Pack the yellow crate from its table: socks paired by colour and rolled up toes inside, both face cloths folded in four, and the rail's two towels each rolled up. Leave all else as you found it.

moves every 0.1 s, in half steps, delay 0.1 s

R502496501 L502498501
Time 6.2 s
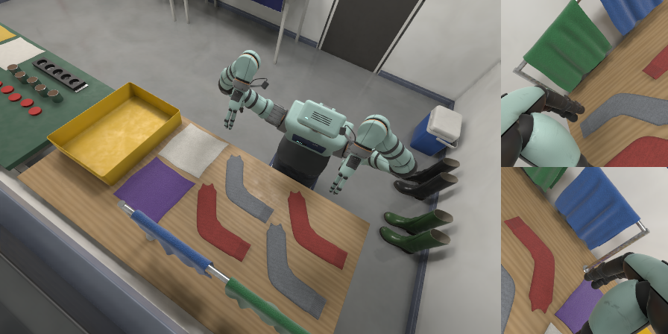C558 R500669408500600500454500411081t513490603i518589604m503590605e491681473 L591670346500600500546500589081t513510603i518411604m503410605e661671366

R502498501
R502500501 L502500501
Re495496504 Le502496493
Re494488510 L502498501e507490494
R503496503e494484514 Le509486493
Re494484514 L502502501e509488493
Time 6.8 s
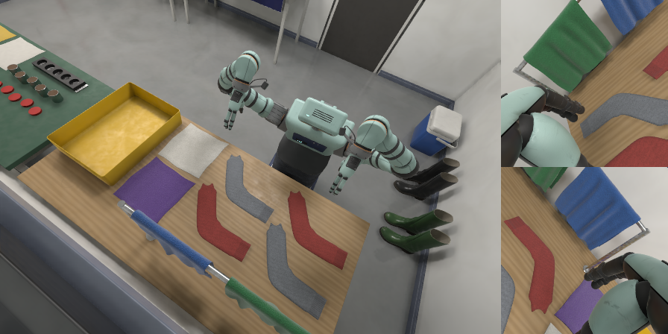C558 R500669408500600500454500411081t513490603i518589604m503590605e490679475 L591670346500600500546500589081t513510603i518411604m503410605e662669366

Re495480520 Le511482495
Re496476522 Le511480495
Re499470525 Le513478496
Re499468527 Le512478497
Re501466527 Le512476499
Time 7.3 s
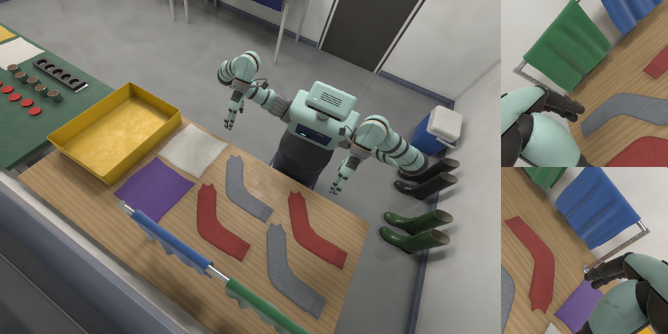C558 R500670408500600500454500411081t513490603i518589604m503590605e489671483 L591670346500600500546500589081t513510603i518411604m503410605e667662366

Re501466527 Le513476501
Re503466524 Le511476501
Re502464522 Le509476502
R502496501e504462522 L502496501e509476502
Re504462522 Le509476502
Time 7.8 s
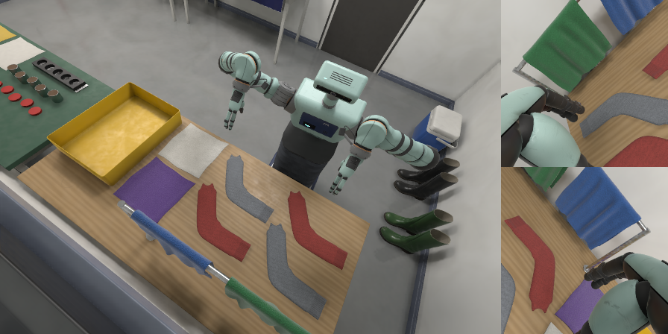C558 R500670408500600500454500411081t513490603i518589604m503590605e490663490 L591670346500600500546500589081t513510603i518411604m503410605e671655367

Re505462519 Le507476502
R502496501e504466515 Le507480502
R502496501e503474510 L502498501e504484501
R502496501e502480506 L502496501e502488501
Re501484504 Le501490502
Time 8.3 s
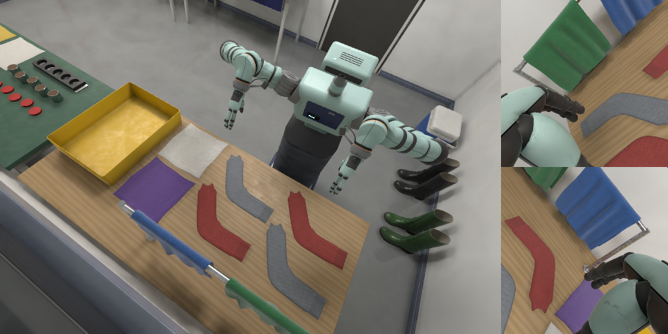C558 R500669408500600500454500411081t513490603i518589604m503590605e491653496 L591670346500600500546500589081t513510603i518411604m503410605e674648368

R502494501 L502494501
hold
L502496501
hold
hold
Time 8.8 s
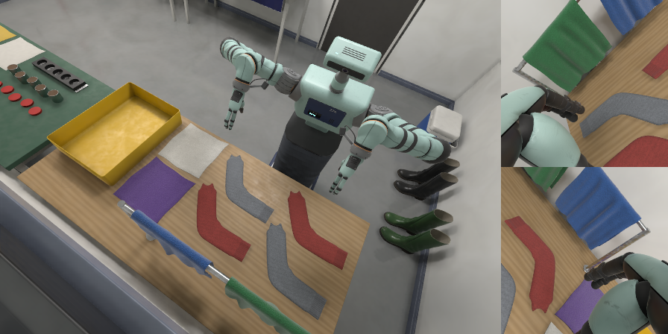C558 R500669408500600500454500411081t513490603i518589604m503590605e491652496 L591670346500600500546500589081t513510603i518411604m503410605e674647368

hold
B501501500
B507506500
B517514500
B528522500
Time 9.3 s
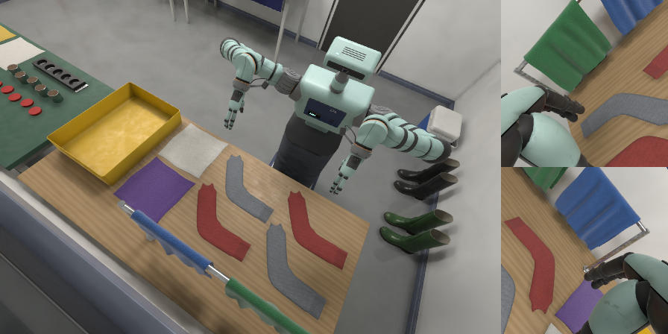C558 R500669407500600499454500411081t513490603i518589604m503590605e492652491 L591669345500600499546500589081t513510603i518411604m503410605e675647364

B536529499
B542534499
B545537500
B545536500
B541533499
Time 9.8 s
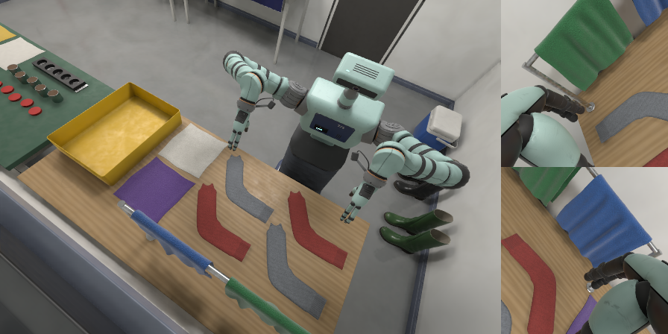C558 R506669378500600500454500411081t513490603i518589604m503590605e498652463 L597670315500600500546499589081t513510603i518411604m503410605e680647335

B533527499
B524520500
B514511500
hold
hold
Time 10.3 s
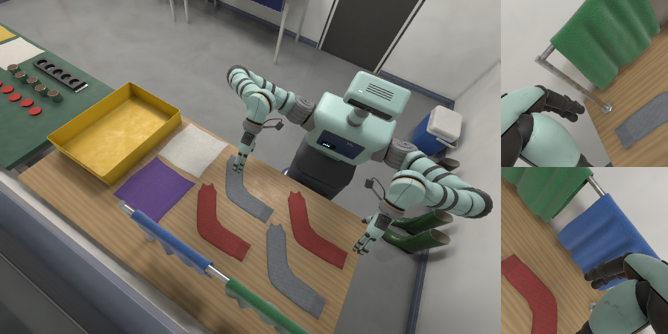C558 R510669360500600500454500411081t513490603i518589604m503590605e501652450 L601670298500600501546500589081t513510603i518411604m503410605e683647321

hold
hold
hold
hold
hold
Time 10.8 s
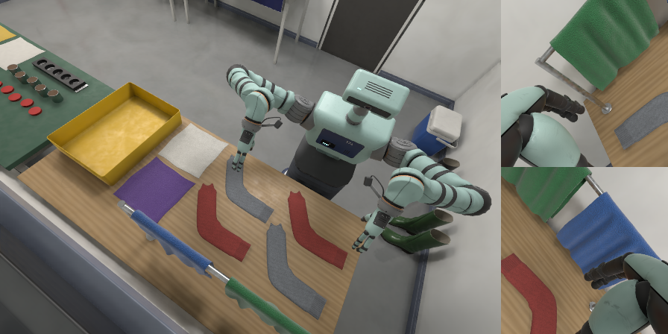C558 R510669362500600500454500411081t513490603i518589604m503590605e501652450 L600670299500600500546500589081t513510603i518411604m503410605e683647321

hold
hold
hold
R519514486500496500500t500503501i500498501m500499500 L500514484t500497501i500502501m500501500
R536532471500492500500t500508502i500495501m500497500 L497532466500502500500t500492502i500505501m500503500
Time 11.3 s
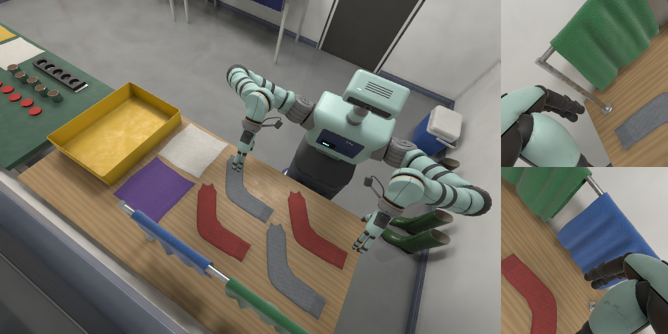C558 R510669362500600500454500411081t513490603i518589604m503590605e501652449 L600670299500600500546500589081t513510603i518411604m503410605e683648321

R549544459500490500500t500501500i500499500m500499500 L493546452t500499500i500501500m500501500
R558552455500488500500t500509502i500494501m500495500 L491554444500502500500t500491502i500506501m500505500
R562558454500486500500t500501500i500498500m500498500 L492558442t500499500i500502500m500502500
R560560454498484501500t500504501i500497501m500499500 L492560442499502502500t500496501i500503501m500501500
R558560455498484501500t500512501i500492501m500497500 L491560444499504502500t500488501i500508501m500503500
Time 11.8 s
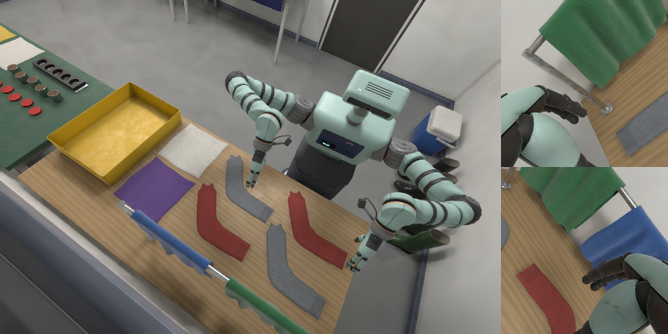C558 R524684350500600501464501407074t513497605i518583606m503585605e500654436 L597685284501600501548499588075t513503605i518417605m503415605e680659316

R556560455498484499500t500502499i500496500m500495500 L491560446t500498499i500504500m500505500
R553560458499484498500t500500499 L492560448498502501500t500500499m500505500
R547558462500484500500t500498499i500500499m500495500 L491558453498502501500t500502499i500501499m500505500
R544558465498486501500t500501499i500498499m500495500 L492558457498504501500t500499499i500502499m500505500
R543558467498486499500t500504500i500496500m500495500 L493558460t500497500i500501500m500501500
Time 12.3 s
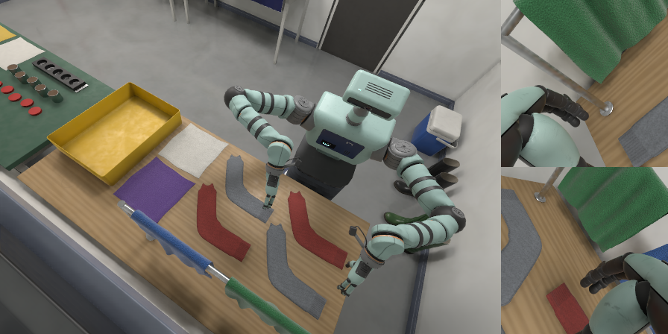C558 R537700339500600501477501403066t513501605i518578606m503580605e500658423 L595700271501600501550499587066t513499605i518422606m504420605e677668313

R537556471498484499500t500504500i500496500m500495500 L492556465498502501500t500486500i500508501m500505500
R532556472498484501500t500506500i500495500m500498500e508530456 L491556469498502501500t500497500i500505500
R528556475500484500500t501516500i500490500m500495500 L492556473499504502500t500497500m500505500
R525554478500486500500t500503500i500496500 L491554476t500499499i500502499m500505500
R520552482498488501500t500501500i500498500m500495500 L492552479t500498500i500503500m500505500
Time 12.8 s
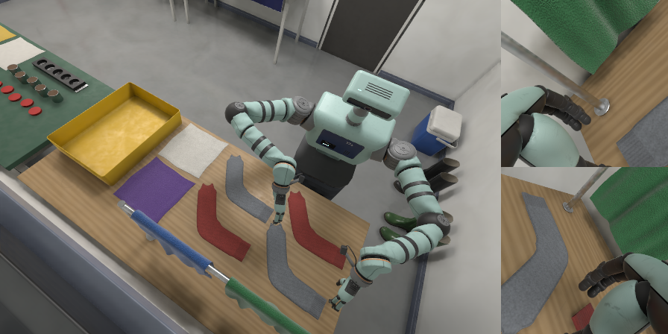C558 R547717330500600501492501400051t513509605i518570605m504574605e502666411 L592717261500600500552499585052t513492605i518429605m504426605e673679312

R517554485498490501500t500501500i500497500m500499500 L493552483498502501500t500497500i500503500m500501500
R515554487t500509499i500493500m500498500 L494552487t500488499i500509500m500504500
R513552488t500502500i500498500m500495500 L493552490500500500500t500497500i500503500m500505500
R511550488t500503500i500497500m500496500 L493550490t500495500i500504500m500503500
R509548489t499498500i500501500m500498500 L495548491t500502500i500499500m500502500
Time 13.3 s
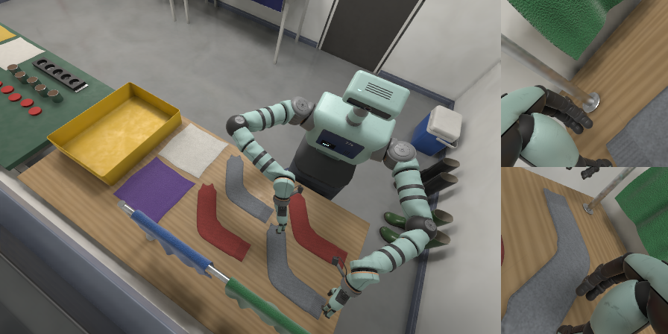C558 R552734325500600500499500400037t513516605i518564605m504568605e504678404 L590734255500600501553499585037t513484604i518436605m504433605e667689312

R508544492m500497500 L496544495m500502500
R505540496t500499500i500500499 L499538496t500501500i500501500m500503500
R502530499i500499500 L499530498i500501500
R502520499 L500522500
R502510501 L501508502
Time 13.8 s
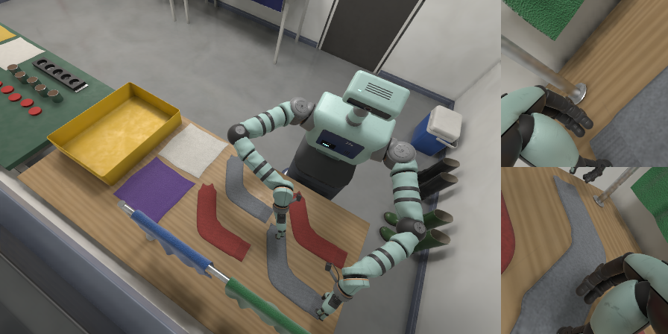C558 R553745323500600500499500400037t513515605i518564605m504564605e505685401 L589745253500600500553500585036t513485604i518437605m504436605e664695313

hold
R501496502 L501496504
hold
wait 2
L503494503
R501494504 L504492505
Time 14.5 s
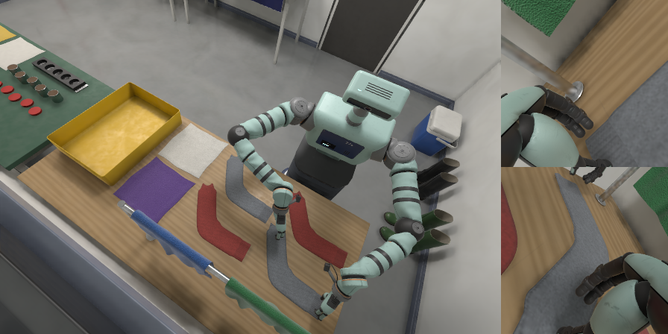C558 R553746323500600500499500400036t513515605i518563605m504564605e505686401 L589746253500600500553500585036t513485604i518437605m504436605e664695313

hold
hold
hold
R502506501 L501506502
R502514501 L501514502e487504504
R500518500 L501518502
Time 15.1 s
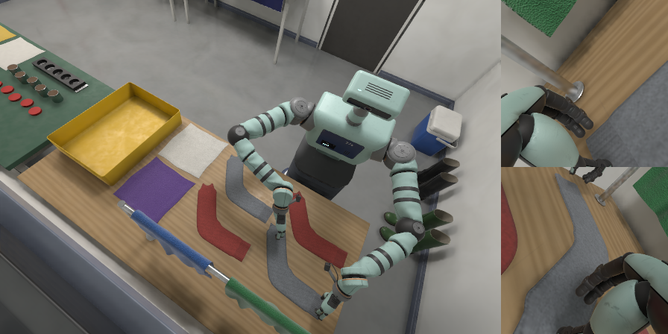C558 R553747323500600500499500400036t513515605i518563605m504564605e505686401 L589747253500600500553500585036t513485604i518437605m504436605e665695313

R500518500 L501518502
R501520502 L501518502
R501516502 L501516502
R501508502
L501500504
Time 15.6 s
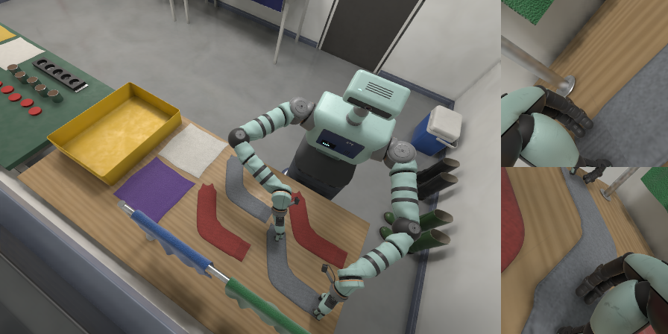C558 R553753323500600500499500400036t513515605i518563605m504564605e506690401 L589753253500600500553500585036t513485604i518437605m504436605e663697314

hold
hold
hold
R502500501
L501498502
R501502502 L501500502
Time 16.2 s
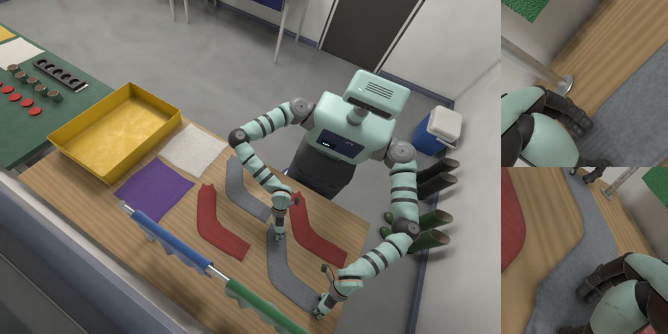C558 R553753323500600500499500400036t513515605i518563605m504564605e506690401 L589753253500600500553500585036t513485604i518437605m504436605e663697314

R501502502
R501500502 L503498503
R501500502 L503498503
R501502502 L503500503
R501502502t500503500i500498500m500497500 Lt500498500i500502500m500502500
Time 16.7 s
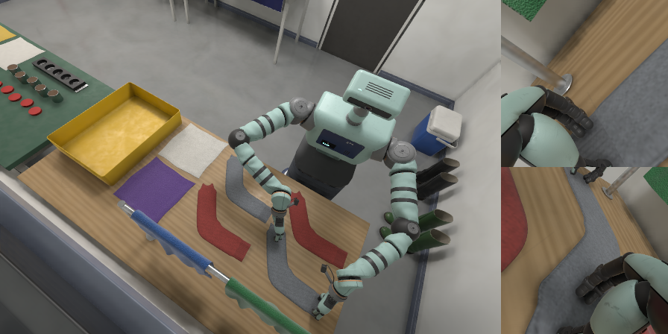C558 R553754323500600500499500400036t513515605i518563605m504564605e506691401 L589754253500600500553500585036t513485604i518437605m504436605e663698314

R501502502t500506499i500496499m500498499 Lt500495500i500503500
R501502504t501513498i500492499m500496499 L501498504t500488498i500507499m500504499
R501504504t501515497i500490498m500495499 L501500502t501483496i500511497m500506498
Rt501510498i500493499 L501500502t501489497i500508498m500505499
Rt500503499m500497500 Lt500497500i500503500
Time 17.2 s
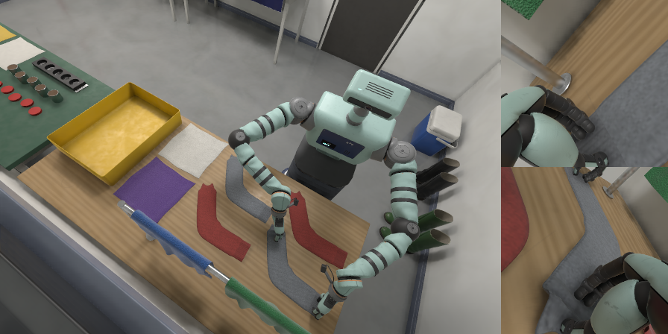C558 R553755323500600500499500400020t514525603i518557604m504560604e506691401 L589754253500600500553500585020t513475603i518444604m504441604e663698314

R501502502t499498501 L501498504t499513503i500492502m500496501
Rt499496502i500501501 L501500504t499513503
R501496502500500500500t499496501m500500501 L501496502i500493501m500496501
Rt500498501i500500501m500499501 Lt500506501i500496501
Lt500505501
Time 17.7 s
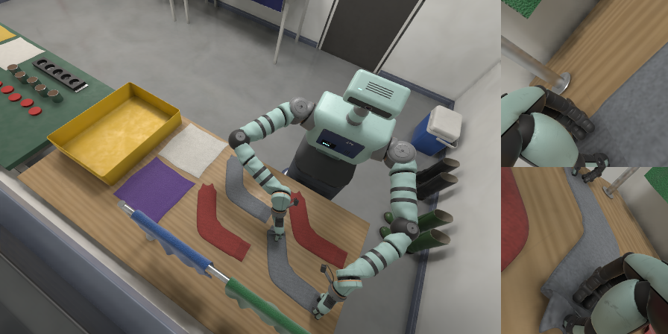C558 R553755323500600499499499400017t513526603i518554605m504557604e506691401 L589755253500600500553500585029t513481604i518440605m504439605e662698314

Rt500501500i500499500m500498500 Lt500504500
Ri500499500
Rt500502500 Lt500501500i500501500m500500501
R501500502i500499500 L501500504t500499500m500501500
R501502502m500499500 Lt500496500i500503500
Lt501491499i500506499m500502500
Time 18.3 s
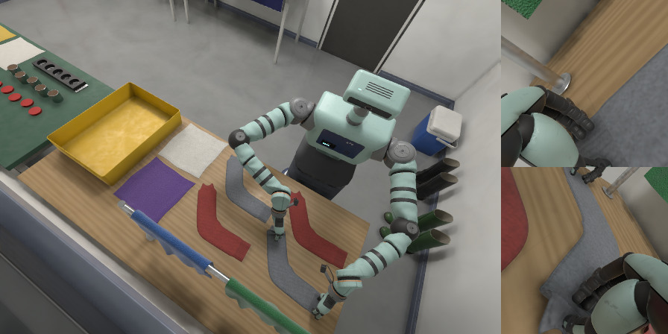C558 R553755322500600499499499400014t513527604i518553605m504555605e506691401 L589755253500600500553500585032t513484605i518439606m504439605e662698314

Rt500499500 L502502501t501490498m500502499
R501502502 Lt500493499i500504499m500502500
Rt500498500 L501502502t500498500m500502500
R501504502 Lt500501500
Ri500501501 L501502504
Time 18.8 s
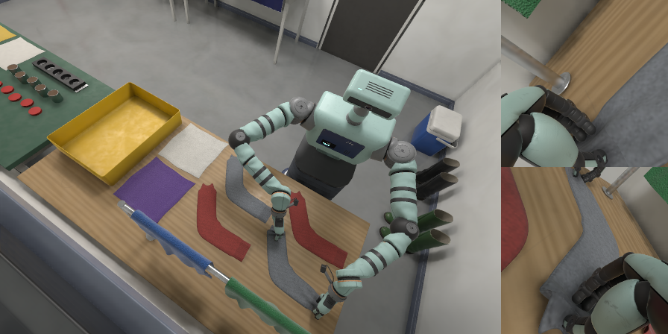C558 R553755322500600499499499400014t513527604i518552605m504554604e506692401 L589755253500600500553500585019t513475604i518445604m504443605e662698314

R501502504m500500501 Lt500502501i500500501
Rt500498501 Li500499501
R501504502 Lt500502501
Rt500501500i500499500m500499500
Rt500504499i500498499 L501504502
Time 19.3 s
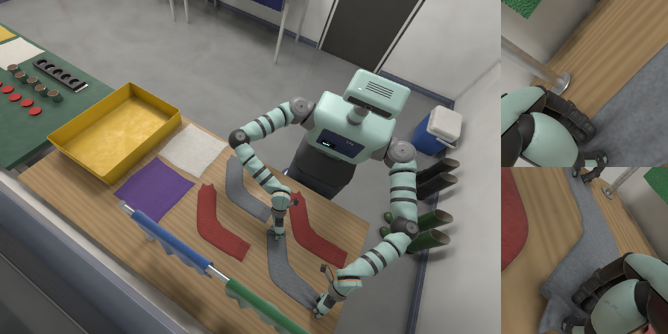C558 R553755322500600499499499400016t513525604i518552605m504554605e506692401 L589755253500600500553500585019t513476604i517445605m504443605e662698314

Rt500505499i500497499m500498500
R501502502t500508498i500495498m500497499 Lm500501500
R501502502t501511497i500493498m500496499 Lt500500501i500501500m500502500
R501504502t501514495i500490497m500495498 Lt500497499i500502499m499500500
L502502501t501489497i500507498m500502499
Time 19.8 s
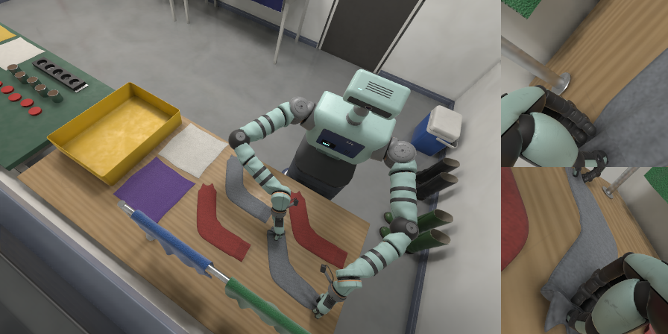C558 R553755322500600499499499400003t513534602i518548604m504550604e506692401 L589755253500600500553500585018t513476604i517446605m504445605e662699314

Rt501509497i499493498 Lt501483495i500511497m500504499
Rt501508497m500498500 Lt501482494i500511497m500506499
L501502504t502482492i499512495m500507498
Rt501508497m500498500 Lt502485494i499511496
Rt501507498i500494498 Lt501488495i500510497m500504499
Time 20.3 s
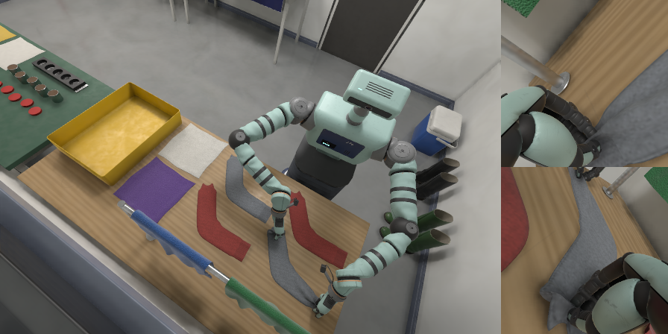C558 R553755322500600499499499400000t513534602i517547604m504548604e506692401 L589755253500600500553500585001t513465602i517452604m503450603e662699314

Rt501508497i500493498
R501504502t501510496i500492497m500497499 Lm500504499
Rt502513495i500490497m500496499 L501504502t502485493i499512495m500505498
Rt502516493i499488495m500495498 Lt502484493i498513495
Rt503520491i499486494m500494498 Lt502481491i498515494m501506498
Rt503523488i499484492m500493497 Lt502478489i499517493m501507498
Rt503524488i499483492 Li500517492
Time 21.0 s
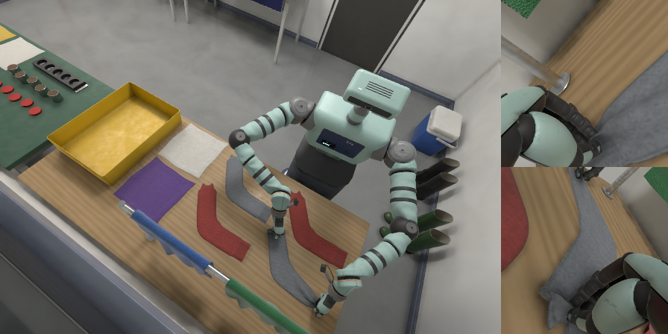C558 R553755323500600499499499400000t513535603i518546604m504546603e506692401 L589755253500600500553500585000t513465602i516453604m504452603e662699314

Rt503524487i499482492 Lt504477488i502518491m500507497
Rm501494497 L502502501
Lt504476488
Rt504525487i500481491m501493497
R499504502 L502504499
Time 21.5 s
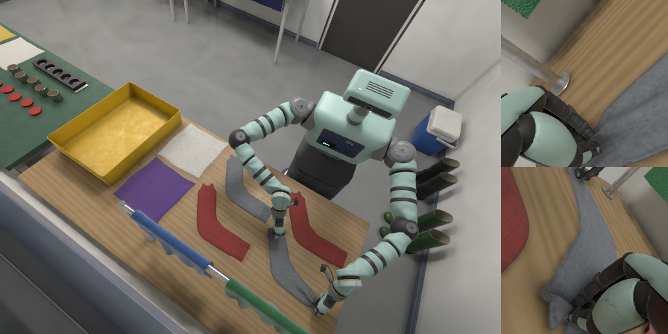C558 R553755323500600499499499400000t512535603i516546605m504545603e506692401 L589755253500600500553500585000t512465602i515453604m503453604e662699314

R501504502 L502504499i501519491m501507497
hold
Rt504526486
hold
R501502502 L501502504t502476487
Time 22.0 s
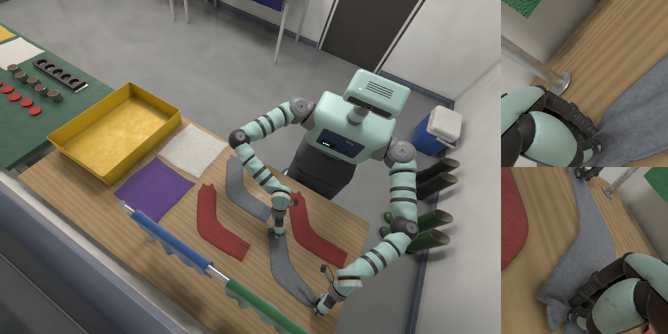C558 R553755323500600499499499400000t513535603i519545605m504545604e506692401 L589755253500600500553500585000t515465603i519453605m504452604e662699314

R501498502 L501498504
R502492501 L501492502
R502482501 L501482502
R501474502m500492496 L501474504
R501470504 L501468504
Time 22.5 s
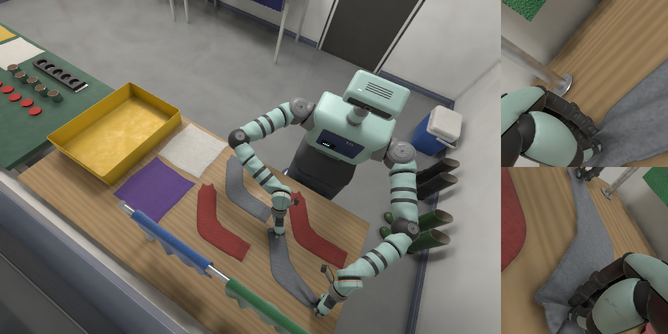C558 R553752322500600500499500400000t513535603i519545605m504545604e505690401 L589752253500600500553500585000t515464603i520453605m504453604e663697314

R501466504 L501466504
R501464504 L501464504
R501462504 L502462506
R502460506 L502458508
R500456508 L501454510
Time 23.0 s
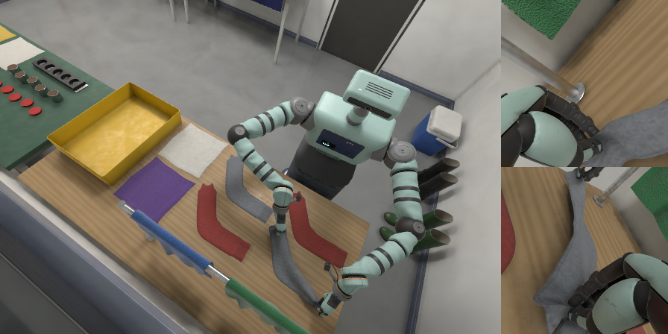C558 R553743323500600499499499400000t513535603i519545605m505545604e505684402 L589743253500600500553500585000t515464603i520453605m504453604e665693313

R499452513 L499452513
R500450515 L500450515
R500448516 L500446516
R499444517 L501444518
R499440519 L499440519
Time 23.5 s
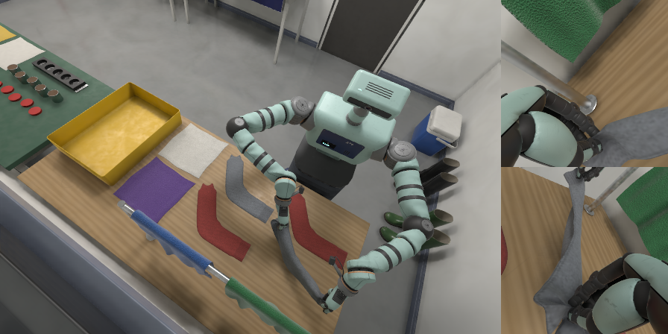C558 R553731326500600499499499400000t513535603i519545605m505544604e503677405 L588731257500600500553500585000t515464603i520453605m504453604e667687312

R499440519 L500440521
R501442518 L500442521e498468501
R500448516 L499448517
R500456515 L500456515
R499470511 L501468510
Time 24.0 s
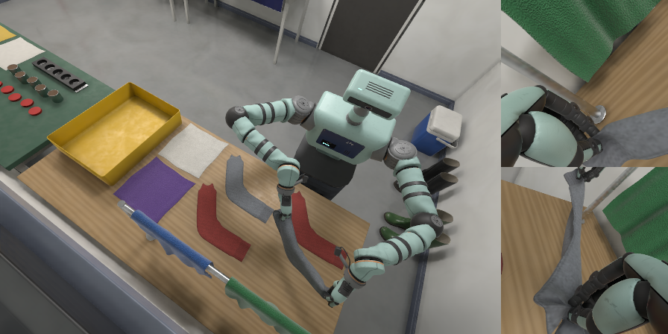C558 R552716331500600499499499400000t513535603i519545605m505544604e502668409 L588716261500600500553500585000t515464603i520453605m504453604e668679312

R500484506 L502484506
hold
hold
hold
hold
hold
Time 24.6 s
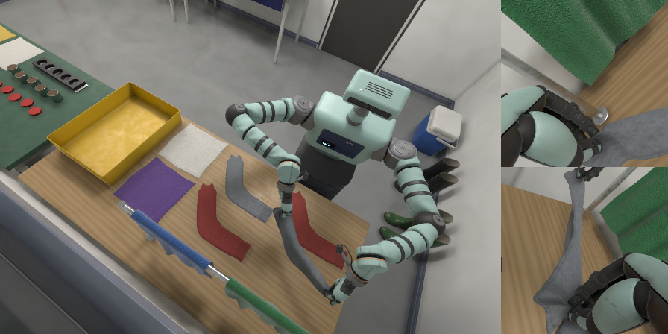C558 R552713332500600500499500400000t513535603i519545605m505544604e502666411 L588713262500600500553500585000t515464603i520453605m504453604e669677312

hold
hold
hold
B500499500
B497493500
R501498504 B492483500
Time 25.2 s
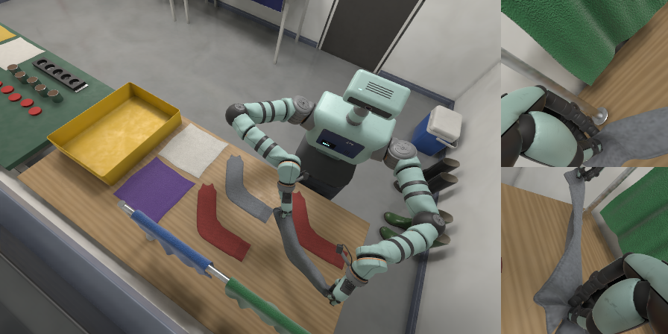C558 R552713332500600500499500400000t513535603i519545605m505544604e501666412 L587714262500600501553500585000t515464603i520453605m504453604e668677313

B487472500
B482462500
B478454500
B475448501
B473444501
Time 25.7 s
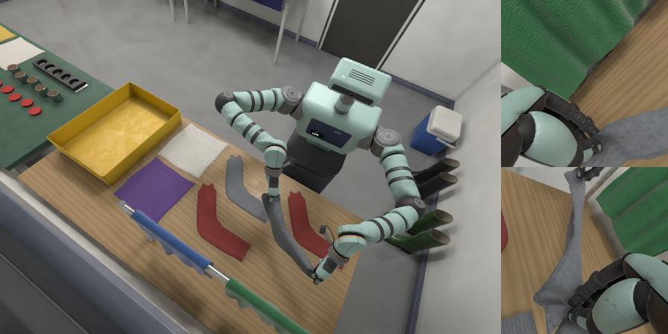C558 R537713352500600499499499400000t513535603i519545605m505544604e487666431 L573713282500600500553500585000t515464603i520453605m504453604e653677332

B473442500
B474444500
B475447500
R502498499 B478453500
B482461500
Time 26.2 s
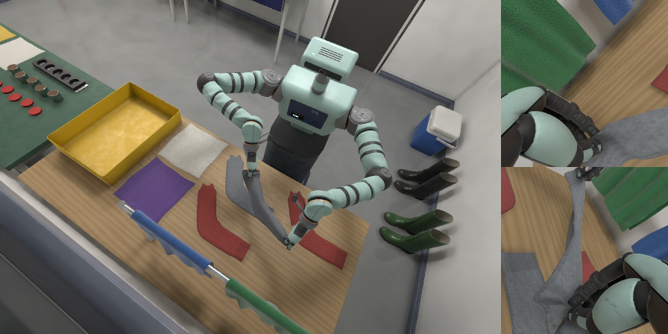C558 R516713378500600499499499400000t513535603i519545605m505544604e467666457 L552713308500600500553500585000t515464603i520453605m504453604e633677358

B486470500
L507500496 B491481500
hold
hold
hold
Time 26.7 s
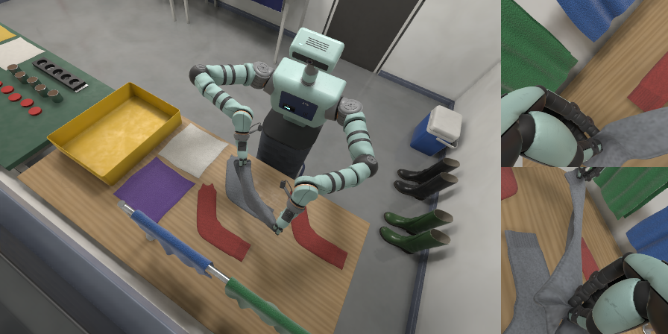C558 R511713385500600500499500400000t513535603i519545605m505544604e461666464 L547713316500600500553500585000t515464603i520453605m504453604e628677366

hold
hold
hold
hold
hold
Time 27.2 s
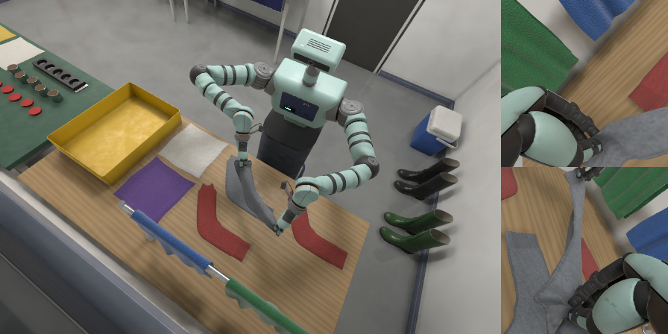C558 R511713385500600499499499400000t513535603i519545605m505544604e461666464 L547713316500600500553500585000t515464603i520453605m504453604e628677366

hold
hold
hold
hold
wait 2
R481500507 L482500509
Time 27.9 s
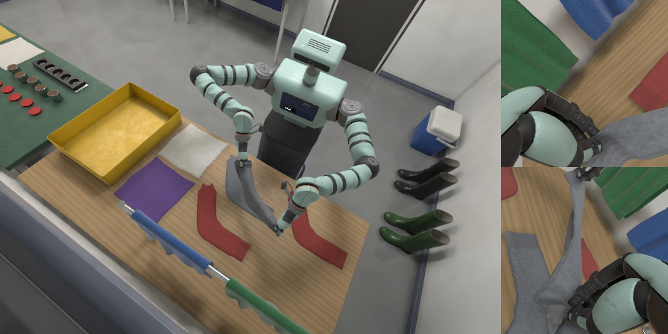C558 R511713385500600500499500400000t513535603i519545605m505544604e461666464 L547713316500600500553500585000t515464603i520453605m504453604e628677366

R460504511 L461502517
R444506516 L446504523
R435508520 L437508528
R433508521500498500500 L435510529
R437510520 L437510528498498501500
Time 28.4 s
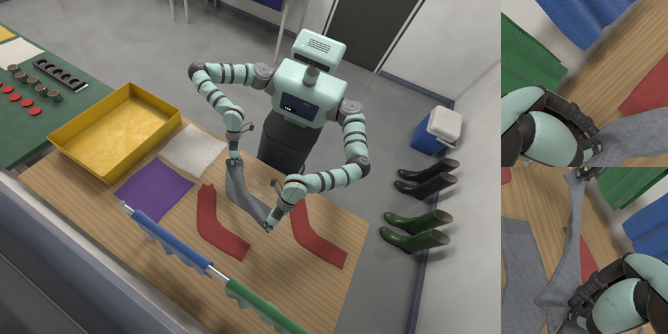C558 R498716388500600499499499400000t513535603i519545605m505544604e456669476 L534716320500600501553499585000t515464603i520453605m504453604e614678368

R441510519 L443510526
R447510517 L449512525
R454510515 L455512523
R462512513 L462512521
R470512513501498502500 L471510516
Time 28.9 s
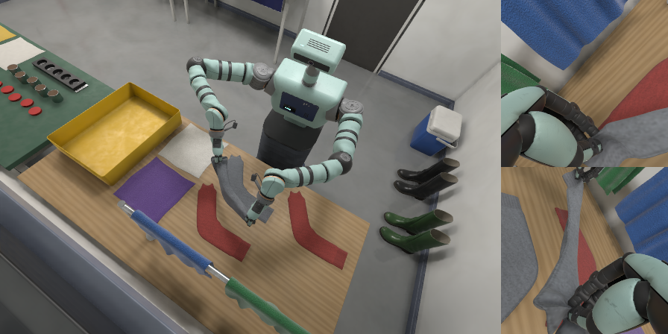C558 R482719393500600500500500400000t513535603i519545605m505544604e454671485 L519720326500600500552500585000t515464603i520453605m504453604e601680372

R476510511 L477510513
R483510507 L486512510
R491512505 L494512508
R499512502 L499512504
R505512503 L504512505
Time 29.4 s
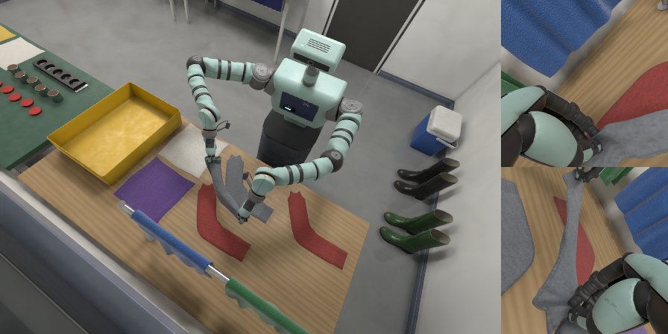C558 R476724394499600500501500400000t513535603i519545605m505544604e454672488 L513724329500600500552500585000t515464603i520453605m504453604e596682374

R507512504500498500500 L508512506501498502500
R510512506 L512512505
R512512507 L514514506500500500500
R514512506 L515514508
R519514509 L519512509
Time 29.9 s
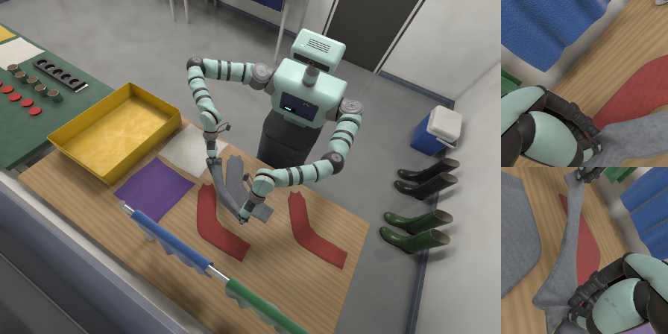C558 R478728396499600500502500400000t513535603i519545605m505544604e453674488 L515728330500600500552500586000t515464603i520453605m504453604e599685373

R524514512 L524514512e522502490
R529514515 L531516514
R534514517 L536514517
R536516517 L536516519
R536518517 L535518519
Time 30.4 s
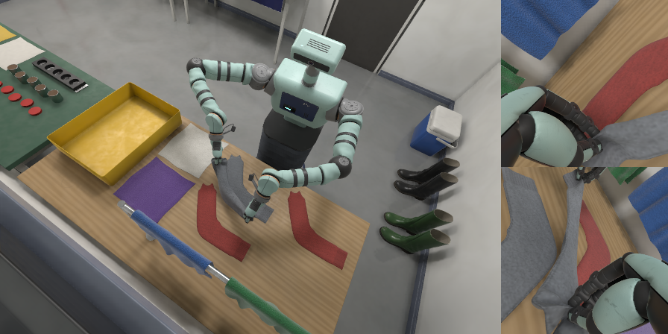C558 R485733399499600500502500400000t513535603i519545605m505544604e453675489 L522733333500600499552501586000t515464603i520453605m504453604e609686369

R536522519501500498500 L536522519
R539524520 L538522518
R539524520500500500500 L539524520
R536524519 L536524519
R532524516e501514487 L532524516
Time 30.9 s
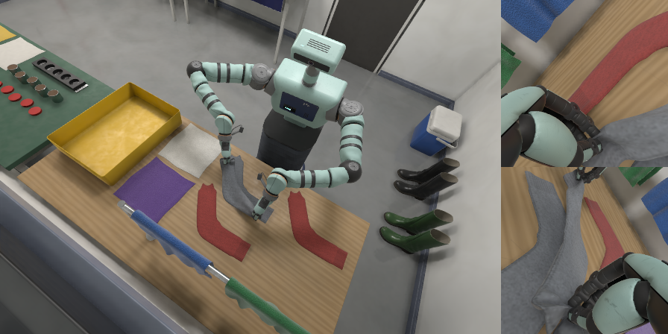C558 R495740404500600500502500400000t513535603i519545605m505544604e453680487 L531740339500600500552501585000t515464603i520453605m504453604e619689367

R527522513e501512487 L527522513
R522520512 L524520512
R522520512 L522520511
R520518511 L520518511
R517516510 L518516512
